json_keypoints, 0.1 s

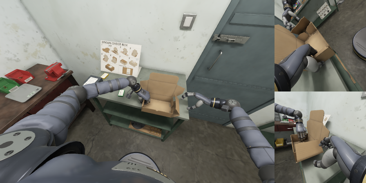R 544 -215 938, -16 65 -75, 68 62 39, 59, tips 15 10 124, 21 83 125, 4 84 125, -12 84 121, -28 86 110. L 516 74 861, 2 4 -100, 4 100 4, 3, tips 17 -39 122, 17 -57 124, 3 -57 123, -13 -56 120, -27 -55 109. Base. Head 15 50. Camera 122 20 1473, 62 17 -76, 26 -97 0
{"right": {"points": [563.5, -292.7, 1027.0, 517.0, -239.5, 922.3, 570.9, -190.7, 952.8], "thumb": [15.1, 9.8, 124.1], "index": [21.1, 83.3, 125.1], "middle": [4.3, 83.9, 125.1], "ring": [-12.2, 84.4, 121.4], "little": [-28.0, 86.0, 109.6]}, "left": {"points": [514.2, 69.6, 981.0, 516.9, 85.3, 861.5, 515.9, 62.6, 860.6], "thumb": [17.3, -39.0, 122.0], "index": [16.6, -56.9, 124.3], "middle": [3.1, -56.6, 123.3], "ring": [-12.8, -56.3, 120.4], "little": [-27.5, -55.1, 109.1]}, "base": [0.0, 0.0, 0.000], "head": [0.262, 0.873]}

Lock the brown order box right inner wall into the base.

{"right": {"points": [557.1, -292.5, 1027.2, 518.0, -241.9, 918.3, 563.1, -189.0, 955.1], "thumb": [15.1, 10.0, 124.1], "index": [21.1, 83.0, 125.0], "middle": [4.3, 84.1, 125.1], "ring": [-12.3, 84.4, 121.4]}, "left": {"points": [514.7, 69.3, 972.2, 516.8, 84.2, 852.7, 516.0, 64.2, 851.9], "thumb": [20.9, -72.5, 102.7], "index": [19.9, -36.8, 115.5], "middle": [4.1, -48.6, 119.9], "ring": [-12.3, -54.4, 119.7], "little": [-27.3, -53.9, 108.8]}}
